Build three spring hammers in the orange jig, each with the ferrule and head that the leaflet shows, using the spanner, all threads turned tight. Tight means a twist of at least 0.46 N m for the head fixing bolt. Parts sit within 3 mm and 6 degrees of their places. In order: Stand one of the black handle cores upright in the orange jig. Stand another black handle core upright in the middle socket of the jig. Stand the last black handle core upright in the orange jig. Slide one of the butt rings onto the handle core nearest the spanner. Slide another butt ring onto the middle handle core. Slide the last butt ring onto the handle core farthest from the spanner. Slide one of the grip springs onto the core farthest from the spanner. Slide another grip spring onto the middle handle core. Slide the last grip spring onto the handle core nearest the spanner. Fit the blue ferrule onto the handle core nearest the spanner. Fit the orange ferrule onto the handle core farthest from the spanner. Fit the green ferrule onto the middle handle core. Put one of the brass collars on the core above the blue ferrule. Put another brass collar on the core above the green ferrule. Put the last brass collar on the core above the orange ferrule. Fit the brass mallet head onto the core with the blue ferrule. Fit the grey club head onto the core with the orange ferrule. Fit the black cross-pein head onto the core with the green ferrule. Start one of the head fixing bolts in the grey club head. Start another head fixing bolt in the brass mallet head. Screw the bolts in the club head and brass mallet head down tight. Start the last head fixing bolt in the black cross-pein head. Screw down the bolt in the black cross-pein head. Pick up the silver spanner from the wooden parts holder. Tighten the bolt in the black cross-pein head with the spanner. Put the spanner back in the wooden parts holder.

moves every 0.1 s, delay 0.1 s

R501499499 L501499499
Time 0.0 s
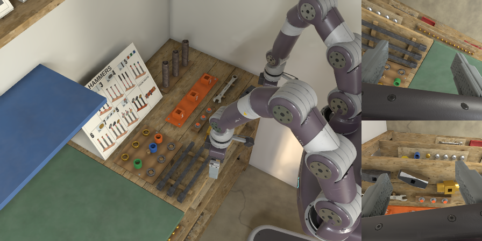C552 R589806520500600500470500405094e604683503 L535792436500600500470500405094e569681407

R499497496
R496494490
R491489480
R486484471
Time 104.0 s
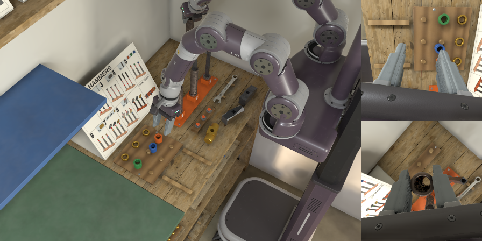C552 R515763594484584551595500530033e574674548 L488802479483597481426500567046e528685475

R552471510501518500500
R544489508501515500500
R530505505501510500500
R516507503
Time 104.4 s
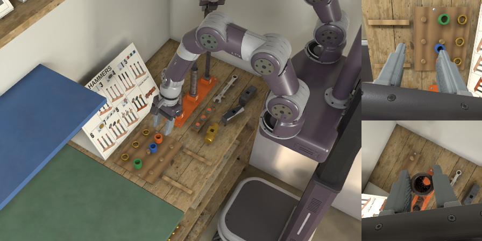C552 R533755597495584554600501507033e586663547 L488802479482597481426500567046e528685475

R505502500
hold
hold
hold
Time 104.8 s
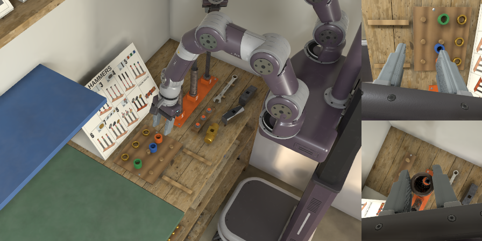C552 R535757598497584555600500505033e586663547 L488802479482597481426500567046e528685475

hold
hold
hold
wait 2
R503502499
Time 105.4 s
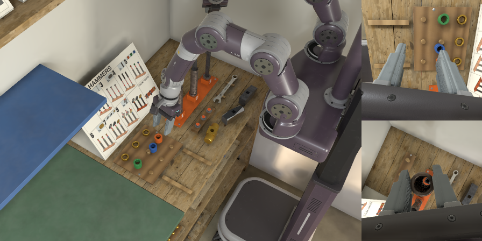C552 R535757598497584555600500505033e586663547 L488802479482597481426500567046e528685475

R504505500
R503506500
R502506499
R502506499
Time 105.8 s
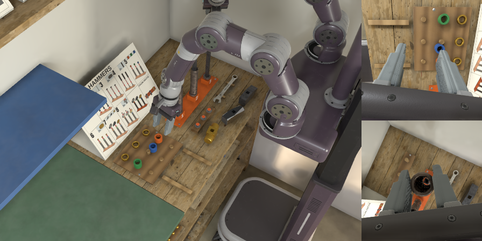C552 R536759598497584555600500505033e585664548 L488802479482597481426500567046e528685475

R502506499
R502504499
R502500499500500499500
hold
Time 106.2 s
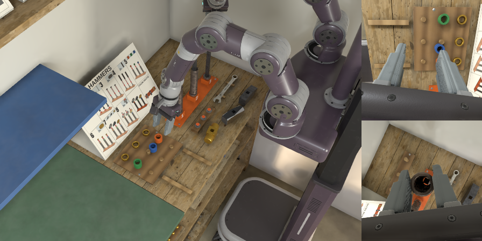C552 R536762598497584555600500505033e584665548 L488802479482597481426500567046e528685475

hold
R501504500
R501512500
R501524499
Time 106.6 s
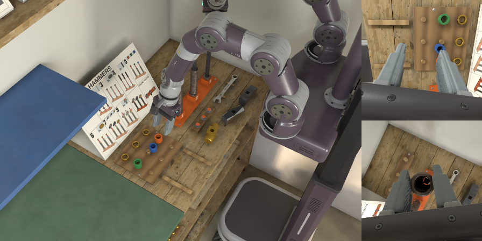C552 R536764598497584555600500505033e583666549 L488802479482597481426500567046e528685475

R501534499
R502541499
R502542499
R502544499
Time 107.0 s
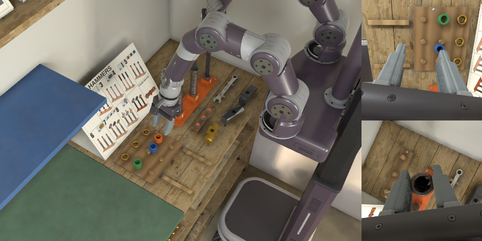C552 R536779599497584555600500505033e577674551 L488802479482597481426500567046e528685475

R502544499
R502544499
R502543499
R503541499e484534507 Le500501501
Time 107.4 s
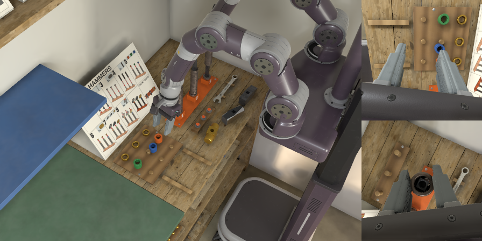C552 R535799599497584555600500505033e569688554 L488802479482597481426500567046e528685475

R502537499
R502530498
R502521498
R502509499
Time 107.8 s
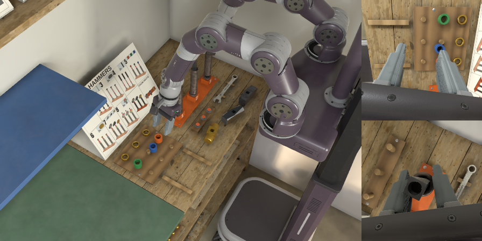C552 R535814599497584555600500505033e564702556 L488802479482597481426500567046e529685475

hold
hold
R502498499
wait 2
R501499499500500500513
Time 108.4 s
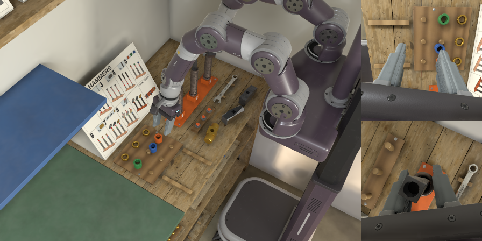C552 R535815599497584555600500505033e564704557 L488802479482597481426500567046e529685475

hold
hold
hold
hold
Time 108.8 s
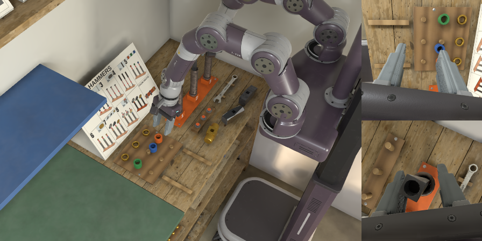C552 R535815599497584555600500505046e564704556 L488802479482597481426500567046e529685475

hold
R502496493 L496513504497501503500
R503492485 L491527509495503506500
R509487475500501500500 L487539514493505507500
R517483468499502500500 L484543517492506509500
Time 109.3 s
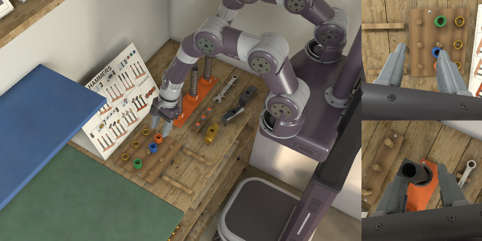C552 R536813594497584555600500505046e564703554 L485810481477594477428500569046e528692478

R534483469498505502500 L484546519492506510500
R552484474496509503500 L485547520492506510500
R563487484493512504500 L486547520491506510500
R567491492490514504500 L487545519492506510500
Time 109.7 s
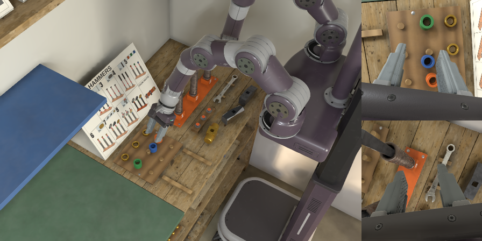C552 R551807582498586552600504497046e568692547 L478830489464587468434501575046e527715488

R568494497488515503500 L491537514495505508500
R569494496486516502500 L496528507497503505500
R568493493485517501500 L499514502
R566492490485517500500 L500504500
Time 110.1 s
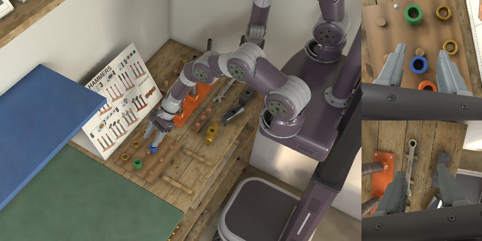C552 R579804580502594535596507475046e585683553 L474845494455581463438501578046e529737493

R558492489486515499500 L500500500501501501500
R546493490488513499500
R525496494493508499500
R509499497
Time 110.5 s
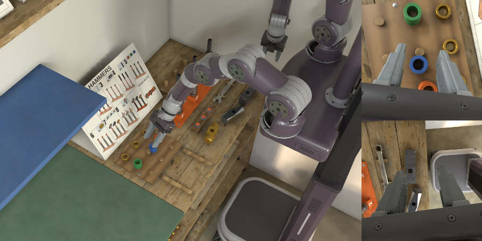C552 R601801576507598516589501455046e602676560 L474845494453581464439500579046e529739493

hold
hold
R502499499500500500500
hold
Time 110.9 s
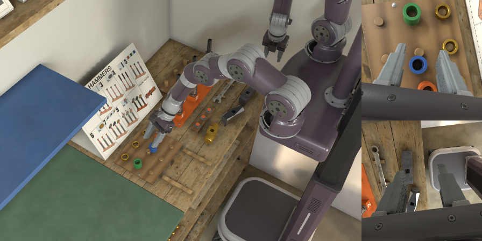C552 R602801576508598515589500454046e602676562 L474845494454581464439500579046e529739493

L501498499
hold
hold
hold
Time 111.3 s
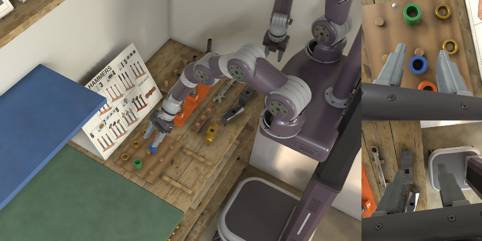C552 R602801576508599515589500454046e603676562 L474845494453581464439500579046e529739493

L501510500500503500500
L501520501500506500500
L501522501500507500500
L501519501500505500500
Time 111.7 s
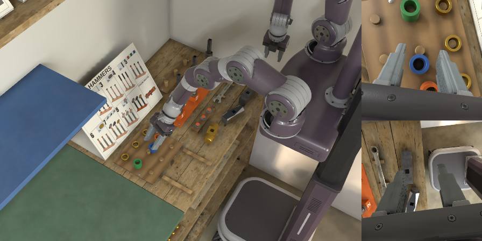C552 R602801576508599515589500454046e603676562 L474850495452581466443500582046e529743493

L501517500
L501514500
L501508500
L500502500
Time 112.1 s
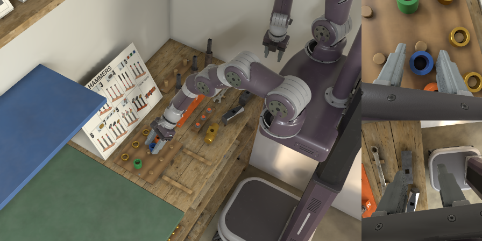C552 R602801576508599515589500454046e603676562 L474857495451581467445501584046e530751492

hold
L501499499501501500460
L501499499500501500460
L500499499500500500468
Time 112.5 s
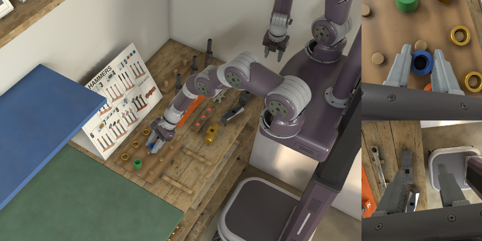C552 R602801576508599515589500454046e603676562 L474858495451581468446500584032e531751492

hold
hold
hold
L500491499
L502482500
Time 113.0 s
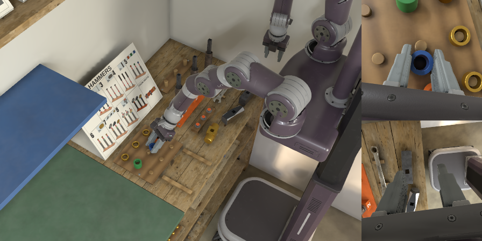C552 R602801576508599515589500454046e603676562 L474858495451581468446500584032e531751492

L509471504500503500500
L518463509499506501500
L528458515499510501500
L535458520499512500500
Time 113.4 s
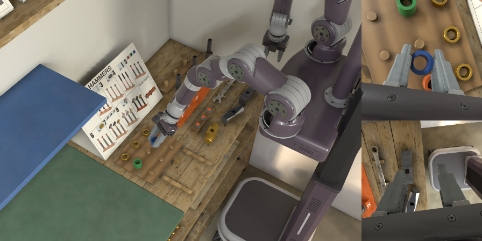C552 R602801576508598515589500454046e603676562 L478847497449581471450500587032e532739493

L538458524499514500500
L538459527499514500500
L537461530499514500500
L536461533499515500500
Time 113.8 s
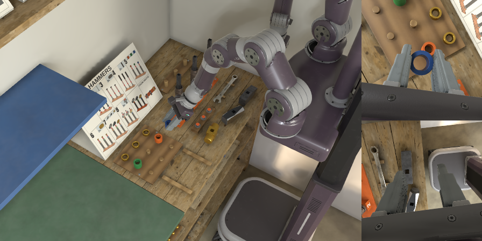C552 R602801576508599515589500454046e603676562 L493829507443580481468500595032e544719497

L535462535500515499500
R500499499 L534463537500514499500
L531464540500514499500
L530464543500515500500
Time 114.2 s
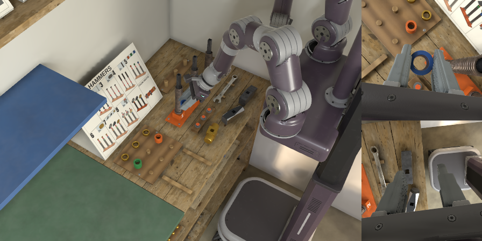C552 R602801576508599515589500454046e602676562 L508813521441580493489501599032e556704500

L528465545500515500500
L526467546500515499500
L524468549500515499500
L522469552500516499500
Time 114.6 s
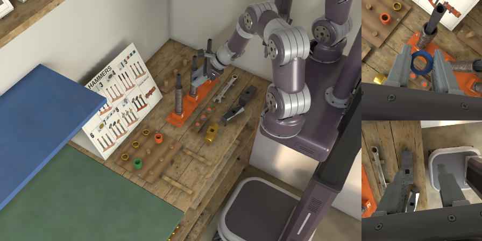C552 R602801576508599515589500454046e602676562 L520799540441580505510501599032e566693503

L519472555500517499500
L516476556501516499500
L514480558501514500500
L513485560501512500500
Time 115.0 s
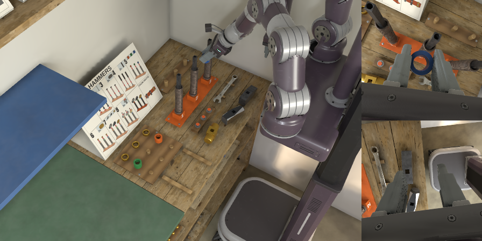C552 R602801576508599515589500454046e602676562 L528788563444581518533501594032e570688508

L511493561501509500500
L509500557502506500500
L506507544
L504511529
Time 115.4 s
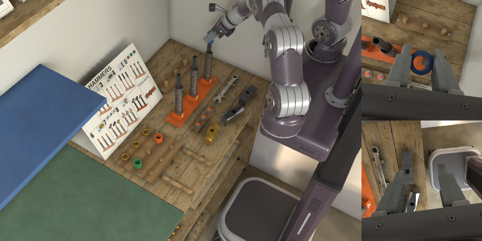C552 R602801576508599515589500454046e602676562 L533785588447581525545501589032e572697518

L502508513
hold
L500499499
hold
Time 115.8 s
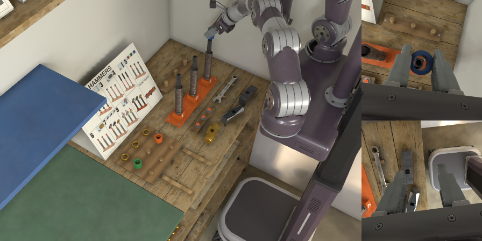C552 R602801576508599515589500454046e602676562 L534788596447581527546500589032e573704522

hold
hold
hold
hold
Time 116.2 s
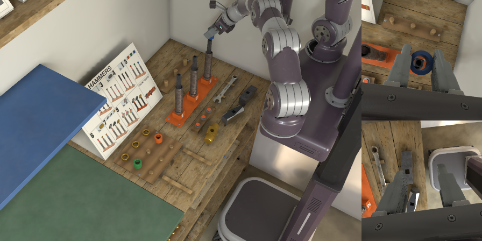C552 R602801576508599515589500454046e602676562 L534789596447581527546500589032e573705523

L500499497
hold
hold
hold
L500503499
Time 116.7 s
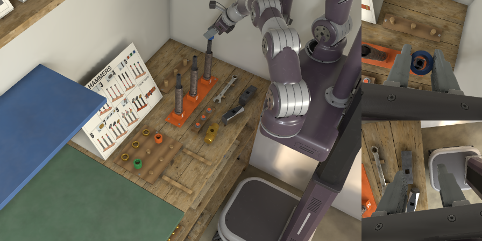C552 R602801576508599515589500454046e602676562 L534789596447581527546500589032e573705522

L500507500
L500509500
L501508500
L501505498
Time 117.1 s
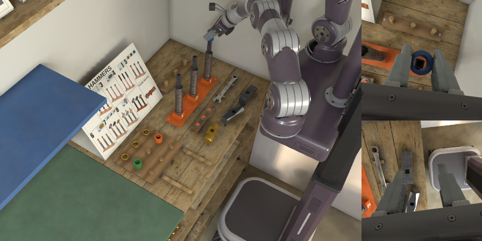C552 R602801576508599515589500454046e602676562 L533792597447581527545500589032e572707523

hold
hold
L500506499
L500515499
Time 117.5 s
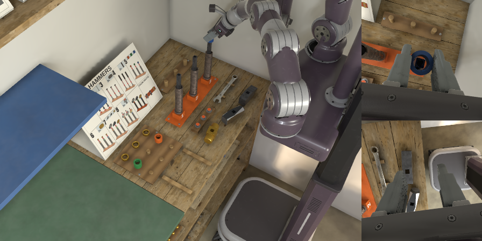C552 R602801576508599515589500454046e602676562 L534793596447581527546500589032e573708523

L500520499
L501521499
L501520498
L501519498
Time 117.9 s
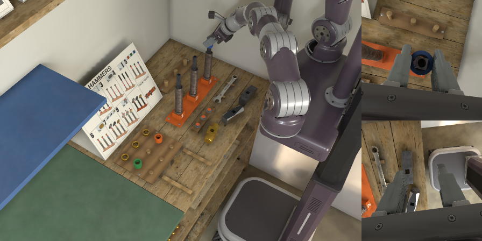C552 R602801576508599515589500454046e602676562 L534803597447581527545500589032e572715525

L500516498
L500513498500500500511
hold
L501502498
